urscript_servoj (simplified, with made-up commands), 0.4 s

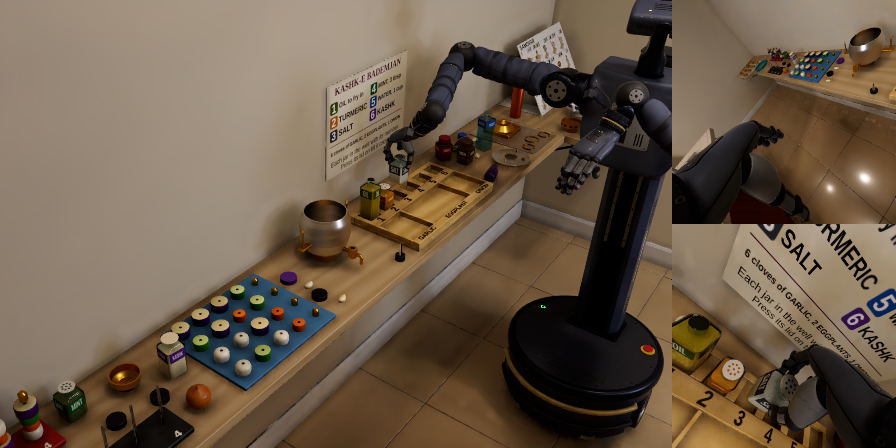R joints 7 95 -20 109 -123 93 -71, 378 -588 152, -9 0 -100, 0 -100 0, 44, tips 15 17 124, 23 76 125, 6 76 125, -10 43 56, -22 41 51. L joints 86 18 -54 99 60 -102 45, 546 15 367, 0 0 -100, -93 37 0, 96, tips 15 12 123, 21 -106 124, 4 -106 125, -13 -107 122, -28 -104 102. Torso joints 674. Base. Camera 2109 464 1192, -68 -51 -53, -60 80 1
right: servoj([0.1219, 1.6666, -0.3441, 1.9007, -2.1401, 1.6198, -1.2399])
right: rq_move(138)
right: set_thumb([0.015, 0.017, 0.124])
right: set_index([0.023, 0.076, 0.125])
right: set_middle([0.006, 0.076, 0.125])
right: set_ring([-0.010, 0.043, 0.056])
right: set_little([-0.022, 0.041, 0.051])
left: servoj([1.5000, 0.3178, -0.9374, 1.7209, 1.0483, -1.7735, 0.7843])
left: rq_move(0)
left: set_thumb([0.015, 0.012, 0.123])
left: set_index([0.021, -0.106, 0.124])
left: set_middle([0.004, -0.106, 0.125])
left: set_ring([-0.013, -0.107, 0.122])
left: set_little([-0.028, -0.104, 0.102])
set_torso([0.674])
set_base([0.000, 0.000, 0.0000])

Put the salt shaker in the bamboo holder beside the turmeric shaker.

right: servoj([0.0802, 1.5967, -0.3747, 1.8752, -2.2243, 1.5807, -1.2092])
right: rq_move(178)
right: set_thumb([0.017, 0.049, 0.115])
right: set_index([0.023, 0.060, 0.122])
right: set_middle([0.005, 0.059, 0.120])
right: set_ring([-0.011, 0.043, 0.056])
right: set_little([-0.021, 0.041, 0.051])
left: servoj([1.4993, 0.3192, -0.9368, 1.7224, 1.0488, -1.7735, 0.7844])
set_base([0.000, 0.000, 0.0006])
